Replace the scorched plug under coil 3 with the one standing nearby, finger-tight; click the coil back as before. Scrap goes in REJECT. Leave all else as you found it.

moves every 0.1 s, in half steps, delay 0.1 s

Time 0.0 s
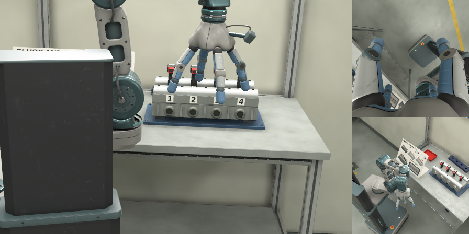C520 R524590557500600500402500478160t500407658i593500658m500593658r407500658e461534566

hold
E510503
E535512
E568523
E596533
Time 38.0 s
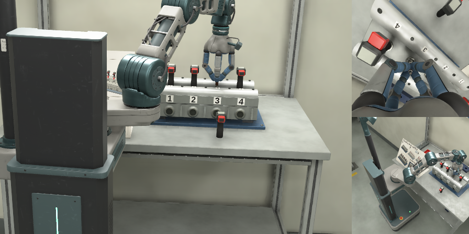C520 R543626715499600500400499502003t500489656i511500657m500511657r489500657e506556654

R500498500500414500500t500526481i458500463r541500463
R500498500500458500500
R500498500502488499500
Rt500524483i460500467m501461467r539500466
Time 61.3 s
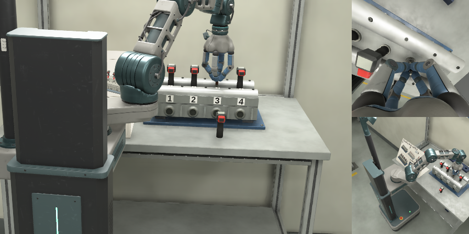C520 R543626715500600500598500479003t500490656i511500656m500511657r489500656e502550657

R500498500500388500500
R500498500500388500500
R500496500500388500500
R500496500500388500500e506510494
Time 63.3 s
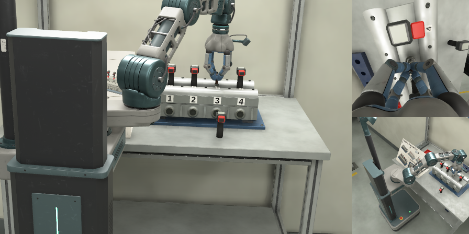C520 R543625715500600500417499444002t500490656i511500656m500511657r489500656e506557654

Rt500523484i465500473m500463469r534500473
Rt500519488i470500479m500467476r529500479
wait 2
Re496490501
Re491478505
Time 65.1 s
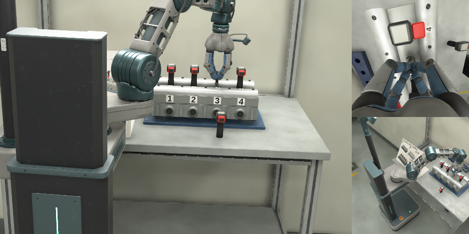C520 R543623715500600500417499444003t500489656i511500656m500512657r489500656e500548659

R497440505500508500500
R492438520500514500500t500521487i468501477m500465473r531501477
R484444535500518500500t500524484i465501472m500462468r535501472
R475464559500522500500t500526482i461500468m500458464r538500468e497530549
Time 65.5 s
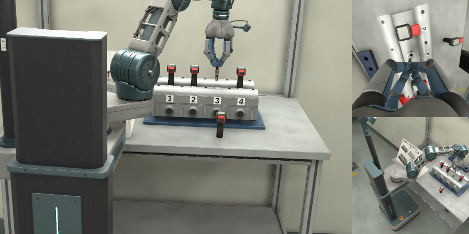C520 R542611717500600500414500449003t500489656i511500656m500511657r489500656e498547660

R467486578500526500500t500527481i460500466m500457461r539500466e497544566
R459506592500528500500e491550579
R449520593500528500500e482550580
R436530580500528500500e470532561
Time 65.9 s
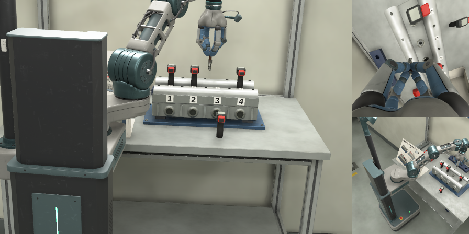C520 R535606732500600500406500466002t500490656i511500656m500511657r489500656e497555673

R423532566500530500500e460508539
R411532549500530500500e446484520
R402532535500530500500e441468507
R396530524500528500500
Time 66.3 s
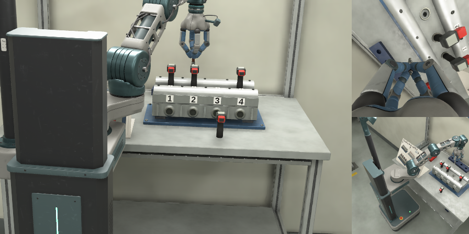C520 R519613746500600500401500488002t500490656i511500656m500511657r489500656e488558682

R396526516501528502500
R398528509500530506500
R396528505500530513500
R397528501499530522500
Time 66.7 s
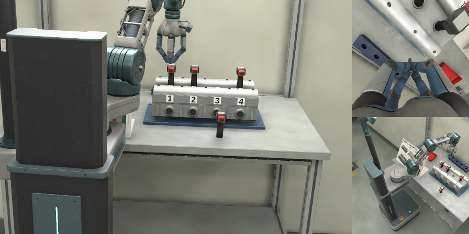C520 R497620750498600500400498509002t500490656i511500656m500511657r489500656e477551681

R398528496497528530500
R398528492494528540500
R399530489492528545500
R401532487490528546500
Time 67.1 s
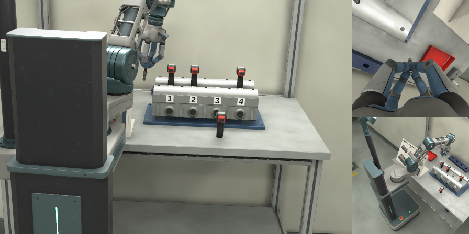C520 R473625750479598500407480531002t500490656i511500656m500511657r489500656e474552684

R399532487488528546500
R399532487485526545500
R400534491484524539500
R404534492485524530500
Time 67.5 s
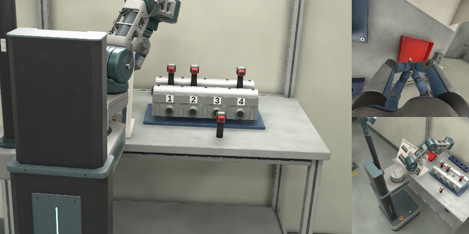C520 R451631747450587498426458552002t500490656i511500656m500511657r489500656e475557689

R413532493486520522500
R439528495489514512500
R463526497491510505500
R485514499
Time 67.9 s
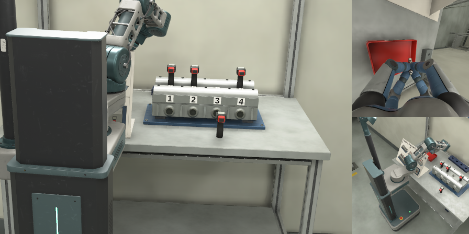C520 R432638745436577498441454566002t500490656i511500656m500511657r489500656e470557691

hold
Rt500523485i465501473m500462468r534501473
Rt500519489i470501479m500466474r529501479
R500502500i470501479r529501479
R503516503i470501479r529501479
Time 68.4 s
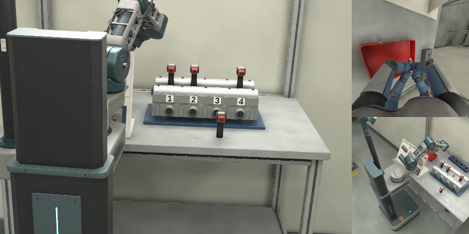C520 R430640745436577498443455569003t500489656i511500656m500511657r489500656e469557691

R506530506
R506538506
R504538505
R503532501
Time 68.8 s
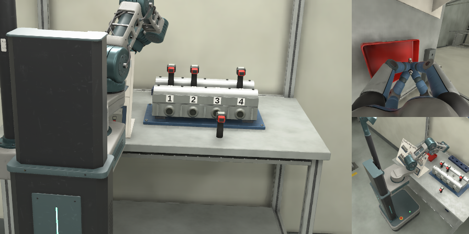C520 R431645746436577498443455569003t500489657i511500656m500511657r489500656e470560693

R502524499i470501479r529501479
R500514500500502500500i470501479r529501479
Ri470501479r529501479
R500498500i470501479r529501479
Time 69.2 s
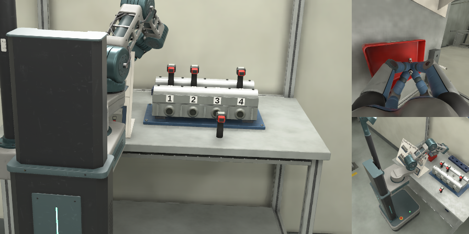C520 R431651746436577498444455569003t500489657i511500656m500511657r489500656e470562695

hold
Rt500515491i477501485m500473481r523501485
Rt500505498i492500496m500490495r508500496
R500500500t500499500i501500500m500501500r499500500
Rt500497500i503500500m500503500r497500500
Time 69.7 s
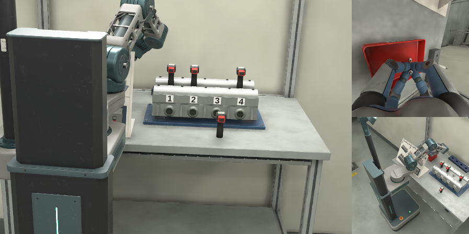C520 R431651746436577498444454569004t500489657i512500657m500512657r489500656e470562695

Rt500495499i505500499m500505499r495500499
Rt500488500i511500500m500511499r488500500
Rm500510500
Rt500493501i507500501m500507501r493500501
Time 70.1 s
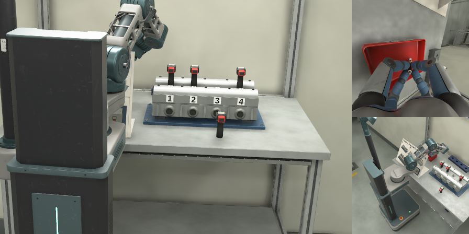C520 R431651746436577498444454569016t500482657i518500656m500518657r483500656e470562695

Rr498500501
hold
hold
hold
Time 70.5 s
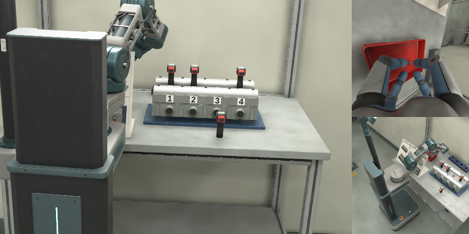C520 R431651746436577498444454569030t500475658i524500657m500524658r476500657e470562695

hold
R500480500503496497500
R496456501508490491500
R482440504518474477500
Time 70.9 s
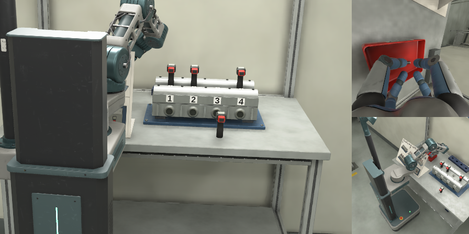C520 R431649747436577498443454568030t500475658i524500657m500524658r476500657e470561694

R468436506526458464500e435440465
R455444511527452455500
R448458515522454453500
R439472518518454452500
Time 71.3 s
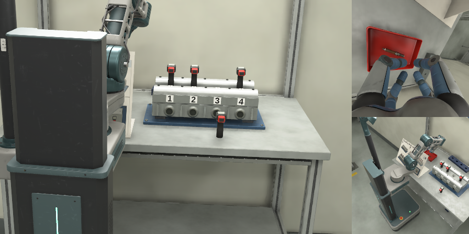C520 R426637748456590498418461542030t500475658i524500657m500525658r476500657e458550687

R432480518514450453500
R421486522510440454500
R407490525509430459500
R392496530508422474500
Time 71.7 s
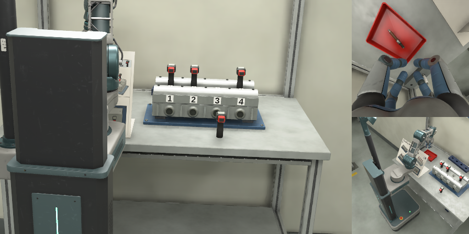C520 R414632752488599499401488503030t500475658i524500657m500525658r476500657e438548686

R390500530504416488500
R396508530501418496500
R402512528501424497500
R427514520502442499500
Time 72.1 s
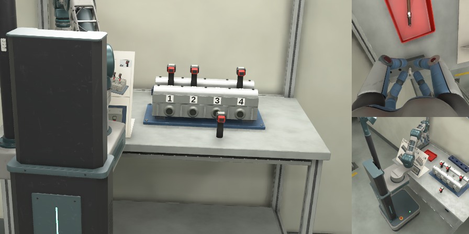C520 R391632758500600499416499446030t500475658i524500657m500525658r476500657e419557692

R456514513503460501500
R482510508501480502500
hold
hold
